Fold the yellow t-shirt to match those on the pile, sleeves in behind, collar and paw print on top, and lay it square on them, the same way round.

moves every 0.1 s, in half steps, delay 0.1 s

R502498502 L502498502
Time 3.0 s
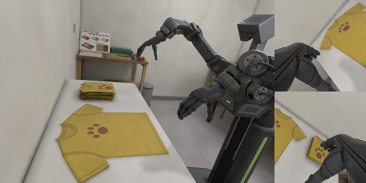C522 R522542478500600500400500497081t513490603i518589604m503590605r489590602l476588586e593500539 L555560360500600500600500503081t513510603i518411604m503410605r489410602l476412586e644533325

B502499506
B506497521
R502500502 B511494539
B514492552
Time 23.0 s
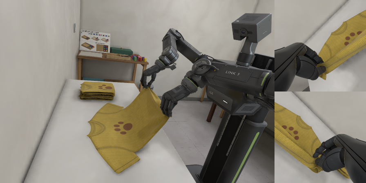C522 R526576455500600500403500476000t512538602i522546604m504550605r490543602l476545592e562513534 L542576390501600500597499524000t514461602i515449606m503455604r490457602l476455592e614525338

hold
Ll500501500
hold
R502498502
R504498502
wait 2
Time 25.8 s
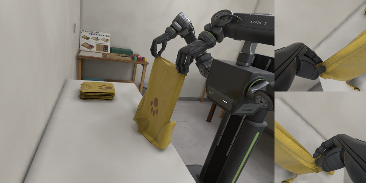C522 R533532464500600500403500476000t512538602i522546604m504550605r490543602l476545592e582495541 L549532398500600500597500524000t514461602i515449606m503455604r490457602l476456592e627495352

R512430521 L512430519e511468531
R512434521 L512434521e507474529
R510436521e524484501 L510436521e509472533
R510440519e528480499 L510440519e512468535
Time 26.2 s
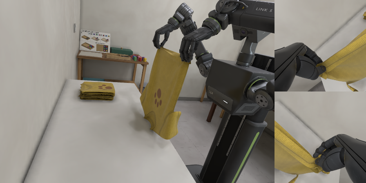C522 R535522467500600500403500476000t512538602i522546604m504550605r490543602l476545592e586493542 L551522401500600500597500524000t514461602i515449606m503455604r490457602l476456592e629490356

R510444517e528480497 L510444517e513472534
R509460513 L509460513e507480525
hold
hold
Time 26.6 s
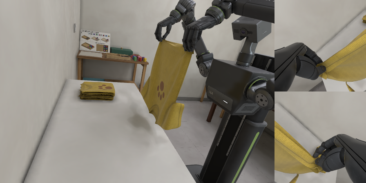C522 R536514469500600500403500476000t512538602i522546604m504550605r490543602l476545592e590490542 L552514404500600500597500524000t514461602i515449606m503455604r490457602l476456592e631487361

hold
hold
hold
hold
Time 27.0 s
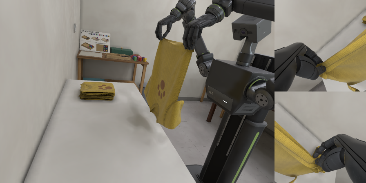C522 R536514470500600500403500476000t512538602i522546604m504550605r490543602l476545592e590490541 L552514404500600500597500524000t514461602i515449606m503455604r490457602l476456592e631487361

hold
hold
hold
hold
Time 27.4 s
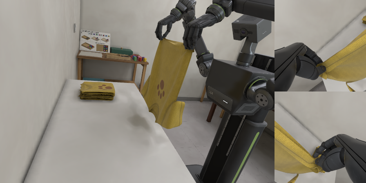C522 R536514470500600500403500476000t512538602i522546604m504550605r490543602l476545592e590490541 L552514404500600500597500524000t514461602i515449606m503455604r490457602l476456592e631487361

hold
hold
hold
hold
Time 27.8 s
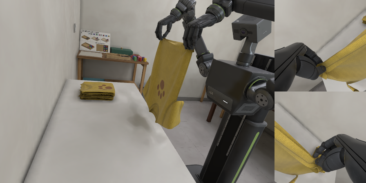C522 R536514470500600500403500476000t512538602i522546604m504550605r490543602l476545592e590490541 L552514404500600500597500524000t514461602i515449606m503455604r490457602l476456592e631487361

hold
hold
hold
hold
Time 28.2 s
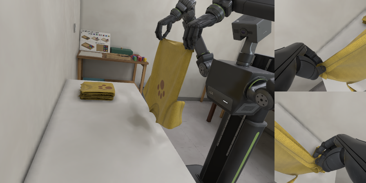C522 R536514470500600500403500476000t512538602i522546604m504550605r490543602l476545592e590490541 L552514404500600500597500524000t514461602i515449606m503455604r490457602l476456592e631487361

hold
hold
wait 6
R523500508 L523500507
R543504515500502500500 L543504513
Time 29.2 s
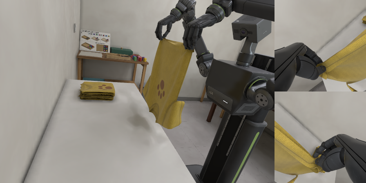C522 R536514470500600500403500476000t512538602i522546604m504550605r490543602l476545592e590490541 L552514404500600500597500524000t514461602i515449606m503455604r490457602l476456592e631487361

R556508520 L558508518
R560512520 L562514519
R552520518 L552520518
R541526514500500500500e519510526 L541526512
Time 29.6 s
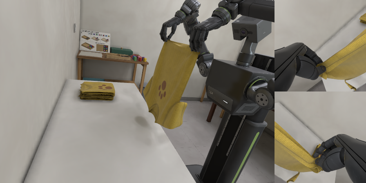C522 R543515472500600500403500477000t512538602i522546604m504550605r490543602l476545592e593491545 L560515406499600500597501524000t514461602i515449606m503455604r490457602l476456592e635487359

R527536509 L525534509e515502494
R515542506 L516542504
R510552503 L510552501
R504556500 L504556500
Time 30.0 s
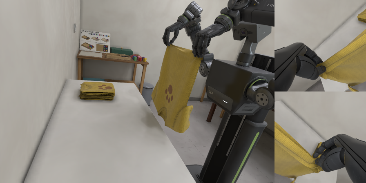C522 R547522474500600500403500477000t512538602i522546604m504550605r490543602l476545592e595494550 L564522408500600500597500524000t514461602i515449606m503455604r490457602l476456592e638488357

R496552498 L496552498
R485540494 L484540496
R467528490 L467528492
R451520489e476500481 L451520487e467502507
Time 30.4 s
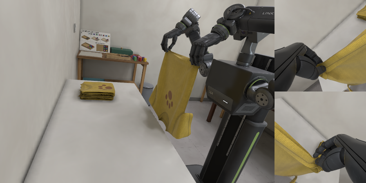C522 R545529473500600500403500477000t512538602i522546604m504550605r490543602l476545592e592495550 L562529407500600500597500524000t514461602i515449606m503455604r490457602l476456592e635489356

R435516485e471498473 L435518483e459502510
R425516482e465498468 L426516480e453504511
R423518482e461500466 L424518480e451508511
R427522482 L428520480e451510511
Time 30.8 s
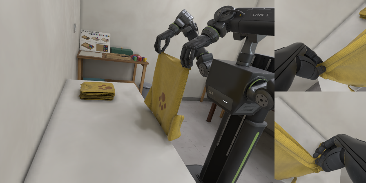C522 R535531470501600500403501477000t512538602i522546604m504550605r490543602l476545592e587495546 L551531405500600500597500524000t514461602i515449606m503455604r490457602l476456592e629490357

R433526483 L433526483e453512509
R439530486 L439530486e455512507
R443536486 L443536486e457514508
R445542486 L447542486
